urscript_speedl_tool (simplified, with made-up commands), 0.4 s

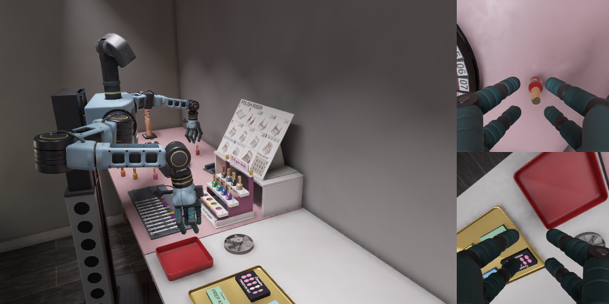R -115 518 818, 12 99 -1, 8 0 100, 28, tips 19 -22 131, 19 22 131, -19 22 131, -19 -22 131. L -222 602 1928, 0 100 -1, 64 1 77, 26, tips 18 21 131, 19 -21 131, -19 -21 131, -19 21 131. Base. Camera 1458, 0 33 94, 100 1 0

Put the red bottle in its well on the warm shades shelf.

right: speedl(in_tool([0.000, 0.000, 0.000, 0.00, 0.00, 0.00]), a=5)
right: rq_move(192)
right: set_thumb([0.000, 0.000, 0.000])
right: set_index([0.000, 0.000, 0.000])
right: set_middle([0.000, 0.000, 0.000])
right: set_ring([0.000, 0.000, 0.000])
left: speedl(in_tool([-0.002, 0.001, 0.002, 0.00, 0.00, 0.00]), a=5)
left: rq_move(197)
left: set_thumb([0.000, 0.000, 0.000])
left: set_index([0.000, 0.000, 0.000])
left: set_middle([0.000, 0.000, 0.000])
left: set_ring([0.000, 0.000, 0.000])
set_base([0.000, 0.000, 0.000])
